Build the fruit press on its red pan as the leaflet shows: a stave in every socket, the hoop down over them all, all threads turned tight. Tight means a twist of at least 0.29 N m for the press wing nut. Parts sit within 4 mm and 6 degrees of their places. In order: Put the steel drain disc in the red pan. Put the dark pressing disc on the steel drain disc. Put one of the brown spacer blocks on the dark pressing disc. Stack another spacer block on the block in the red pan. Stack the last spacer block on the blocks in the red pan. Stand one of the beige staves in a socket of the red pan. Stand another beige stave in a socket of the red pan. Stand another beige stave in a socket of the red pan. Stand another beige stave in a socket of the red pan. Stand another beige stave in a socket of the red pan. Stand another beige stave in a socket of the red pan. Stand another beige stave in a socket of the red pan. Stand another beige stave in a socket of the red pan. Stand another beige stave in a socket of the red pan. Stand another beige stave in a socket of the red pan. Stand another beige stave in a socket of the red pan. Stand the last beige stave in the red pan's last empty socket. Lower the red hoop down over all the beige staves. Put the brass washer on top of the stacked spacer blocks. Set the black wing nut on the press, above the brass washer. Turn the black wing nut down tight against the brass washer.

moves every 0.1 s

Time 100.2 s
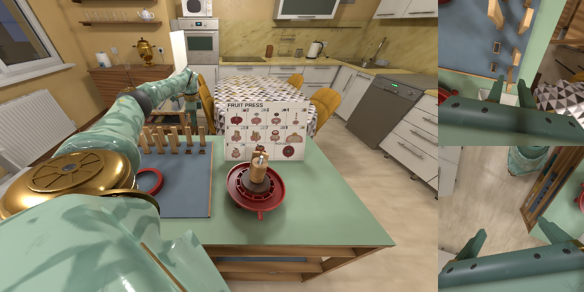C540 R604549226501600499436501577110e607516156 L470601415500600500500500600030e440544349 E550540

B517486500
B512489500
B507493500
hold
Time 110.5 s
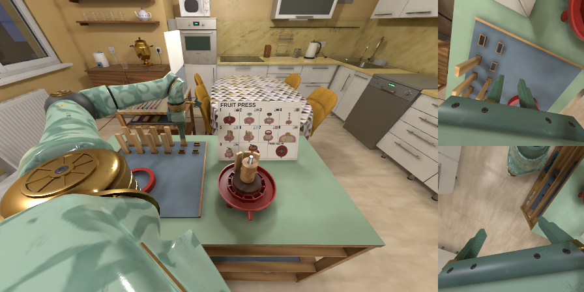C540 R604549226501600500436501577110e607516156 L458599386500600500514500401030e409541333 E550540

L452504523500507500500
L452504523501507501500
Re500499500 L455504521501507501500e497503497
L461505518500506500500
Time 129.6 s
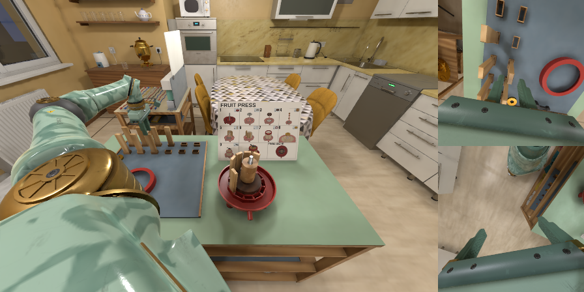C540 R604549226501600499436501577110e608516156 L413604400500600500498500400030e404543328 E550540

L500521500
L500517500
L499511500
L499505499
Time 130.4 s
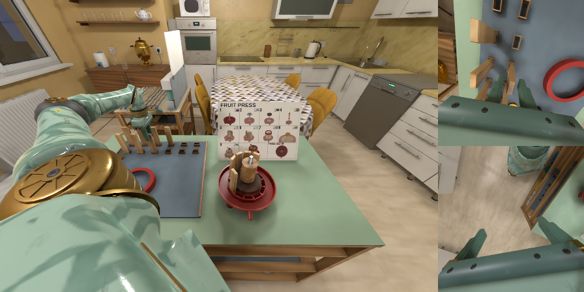C540 R604549226501600499436501577110e608516156 L413612400500600500498500400025e405544329 E550540

hold
hold
hold
hold
L500492500
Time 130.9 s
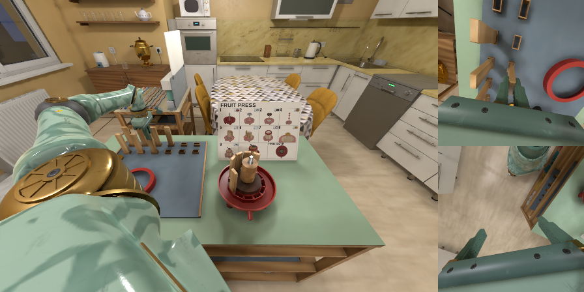C540 R604549226501600499436501577110e608516156 L413612400500600500498500400011e405544329 E550540

L501485499
L509480493500496500500e492501493
L519477488500491500500e490502490
L530482482500486500500e490502489
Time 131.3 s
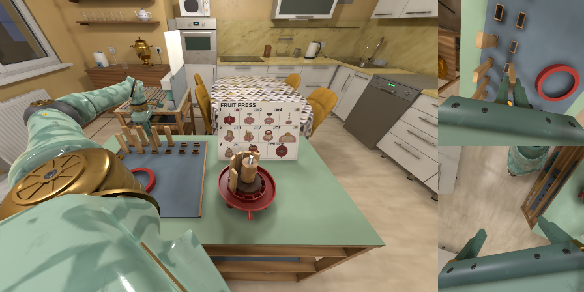C540 R604549226501600499436501577110e608516156 L418603396500600501507501400011e402544326 E550540

L537490477499483500500e492502490
L540495475499481500500e493504492
L542495475500481499500
L542495475500481499500
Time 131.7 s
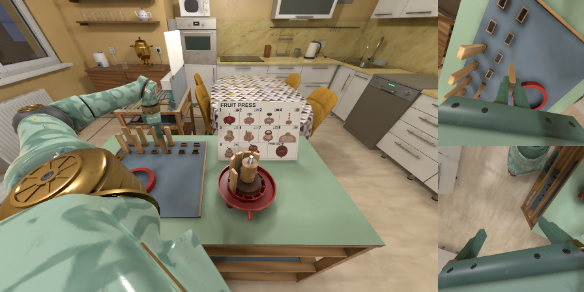C540 R604549226501600499436501577110e608515156 L436601385499600501535501406011e399545322 E550540

L541495474499481499500
L541496474499481499500
L541496475499481500500
Re500500500 L542495475499481500500e508503509
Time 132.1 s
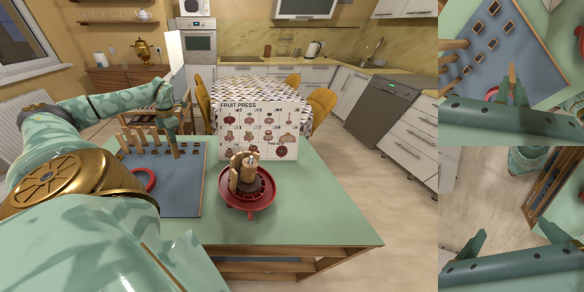C540 R604549226501600499436501577110e608515156 L453599374499600500560501420011e400545324 E550540

L542495475500481499500
L541495475500481499500
L541495474499481500500
L542495474499481500500
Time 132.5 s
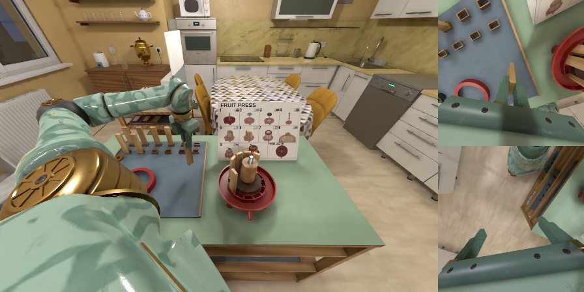C540 R604549226501600499436501577110e608516156 L471597363499600500581501441011e406544329 E550540

L542495474500481499500
L541495475500481499500
L541495475499481499500
L541495474499481500500
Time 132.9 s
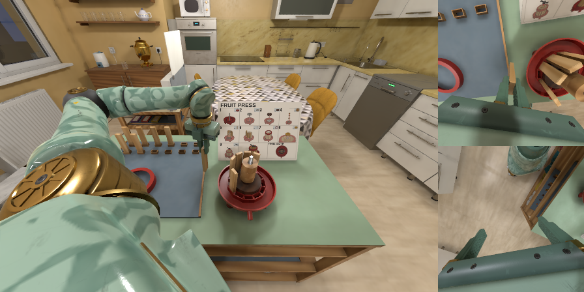C540 R604549226501600499436501577110e608516156 L489595352500600500594500467011e416541338 E550540

L541496475500482500500
L539497477500483499500e534486519
L534497479500484499500e533487514
L525497484500488499500e524492510
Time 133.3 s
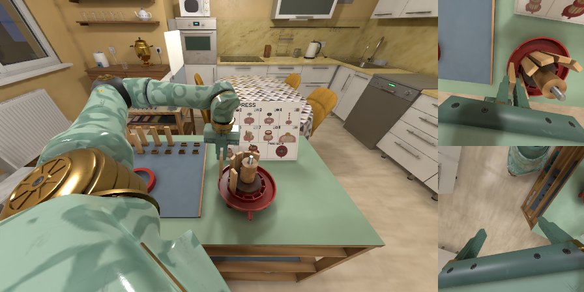C540 R604549226501600499436501577110e607515156 L504593342499600501600501491011e431535345 E550540

L515499490499493499500e515497505
L507499495e507500502
hold
hold
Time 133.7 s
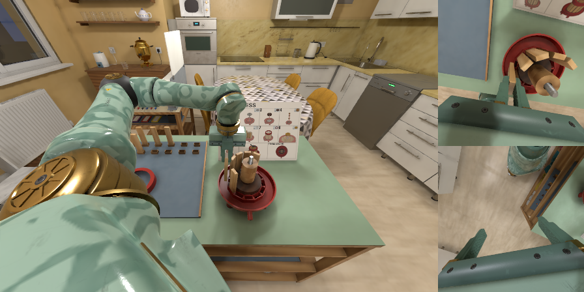C540 R604549226501600499436501577110e608516156 L507594340500600500600500495011e435535347 E550540

hold
L505503500
L509506499
L510508499
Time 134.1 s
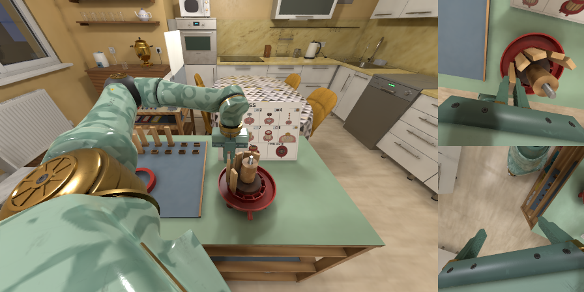C540 R604549226501600499436501577110e608516156 L510596340500600499600500495011e437535348 E550540

L510510500
L507511500
L503510499
L500510499
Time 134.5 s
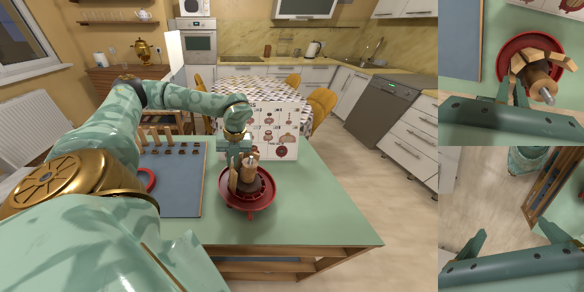C540 R604549226501600499436501577110e608516156 L512600340500600500600500495011e441536349 E550540

L499510500
L500510500500500500500
L500509500
hold
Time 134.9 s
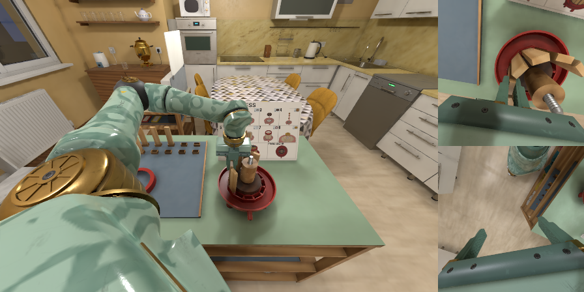C540 R604549226501600499436501577110e607516156 L512605340500600500600500495011e441538349 E550540

hold
L500500499
hold
L500500500500500500519
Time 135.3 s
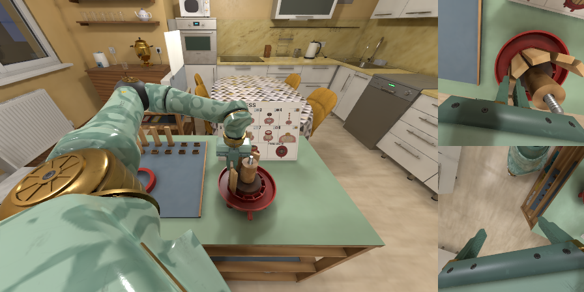C540 R604549226501600499436501577110e608516156 L512605340500600500600500495011e441538349 E550540

hold
hold
hold
hold
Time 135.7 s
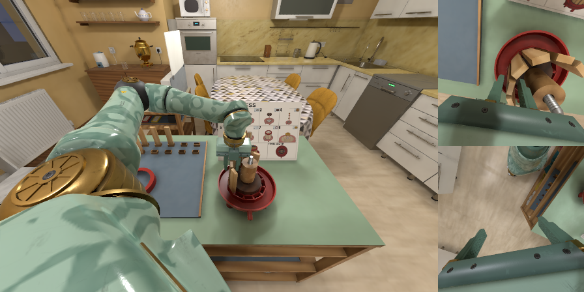C540 R604549226501600499436501577110e608516156 L512605340500600500600500495030e441538349 E550540

hold
L499493499
L498485500500499500500
L494477505500496499500
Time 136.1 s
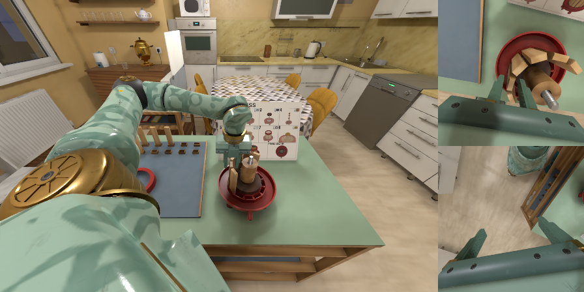C540 R604549226501600499436501577110e607516156 L512600340500600500600500497030e441537349 E550540

L487473511500493500500
L478480519500488500500
L471491526500484500500
L468499529500482500500
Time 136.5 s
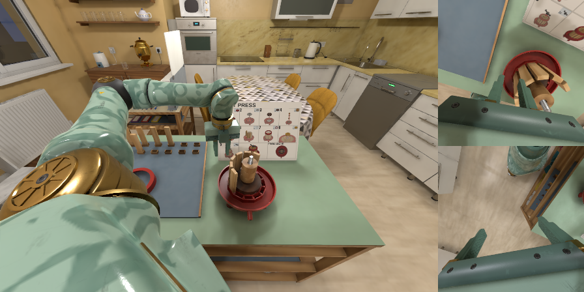C540 R604549226501600499436501577110e608516156 L502593350501600500599499517030e430537345 E550540

L468503530500482501500
L468504530500482501500
L467503529500482500500
L467503529500482500500
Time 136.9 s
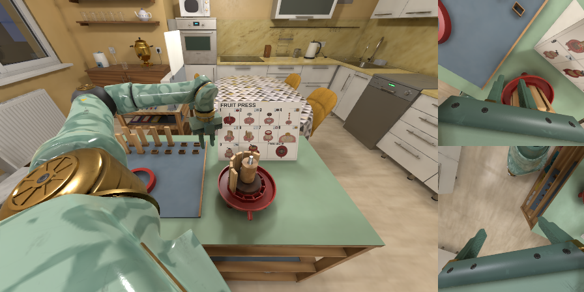C540 R604549226501600500436501577110e608516156 L488595363501600499590500543030e420540340 E550540

L467504529500482501500
L467504529501482501500
L468503529501482501500
L468503530500482500500
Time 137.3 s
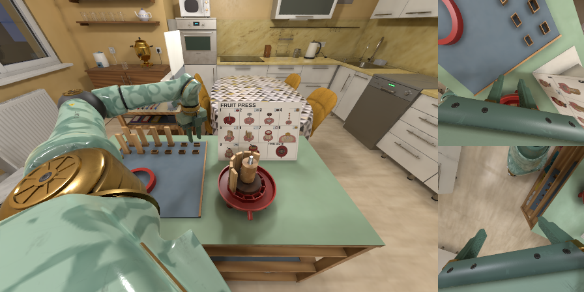C540 R604549226501600500436501577110e608516156 L474597376500600499575500566030e414541336 E550540

L468503529500482500500
L468503529501481501500
L468503529501481501500
L468503529501482500500
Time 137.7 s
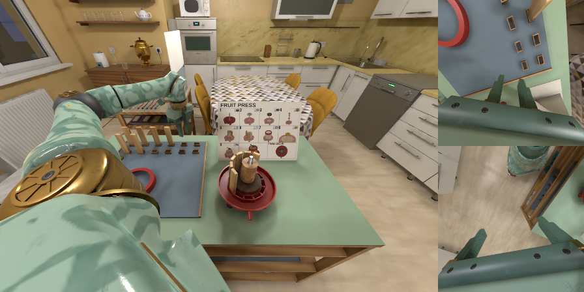C540 R604549226501600500436501577110e608516156 L460598389500600499553500585030e412542335 E550540

L468503530501482500500
L468503530500482501500
L468503529500482501500
L468503529501482500500
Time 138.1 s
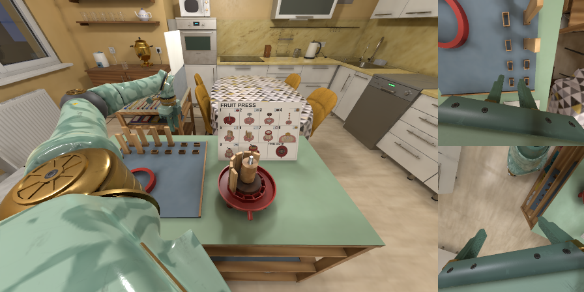C540 R604549226501600500436501577110e608516156 L446600403501600499528501596030e415541337 E550540

L468503529501482500500
L471503528501484501500
L475503525501486501500e522496514
L482503518501489501500e520496511
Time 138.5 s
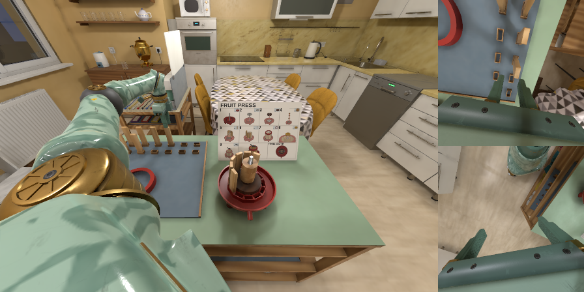C540 R604549226501600499436501577110e608516156 L433601414501600499505501600030e423541342 E550540

L489500511501493501500
L496500505
hold
hold
hold
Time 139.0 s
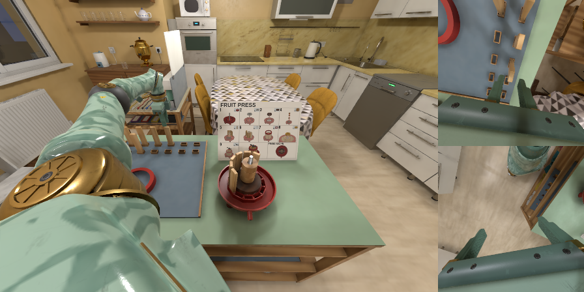C540 R604549225501600499436501577110e607515156 L432601416500600499501501600030e427540344 E550540

L499505500
L499511500501501500500
L500518499
L500521499
